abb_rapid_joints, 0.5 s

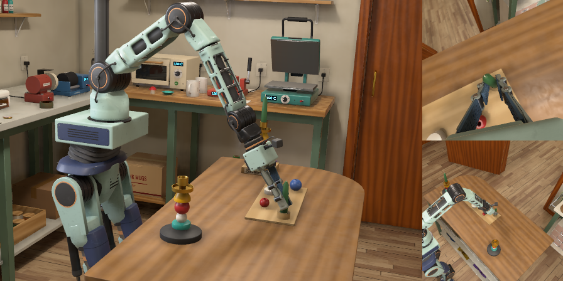R joints 12 49 5 102 26 -4 152, 673 -89 60, 54 -6 -84, -14 -99 -1, 20. Torso joints 438. Base. Camera 978 -1677 624, -32 92 -24, 94 33 4
MoveAbsJ [12.0,49.2,4.9,101.6,25.9,-4.5,151.8], vmax, fine, tool0;
g_MoveTo 20.0;
Set_torso [438.1];
Set_base [0.0,0.0,0.0];

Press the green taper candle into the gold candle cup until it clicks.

MoveAbsJ [10.8,42.5,2.2,104.1,27.4,0.1,151.1], vmax, fine, tool0;
g_MoveTo 0.0;
